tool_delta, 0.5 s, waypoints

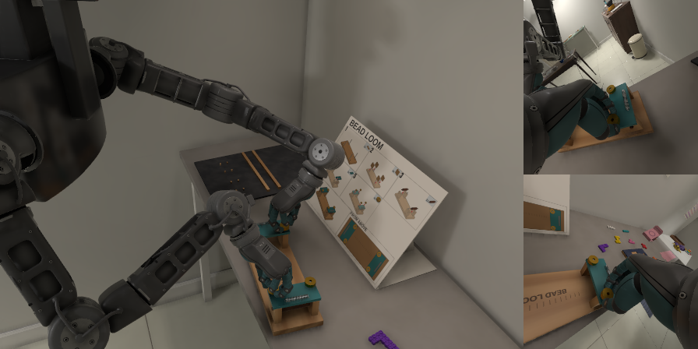R 30 766 684, 1 100 1, 85 0 -52, 18, tips 15 29 124, 25 63 126, 6 62 125, -10 44 55. L 64 767 901, 0 100 1, 87 0 49, 19, tips 16 -29 124, 23 -63 125, 6 -62 125, -10 -43 56. Base. Camera 866, 0 56 83, 100 0 0

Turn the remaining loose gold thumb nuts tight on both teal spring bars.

R501499500500500500520t500490500i500511500m500511500r500499504 L500500500500500501517t499508500i500492500m500489500r500501505
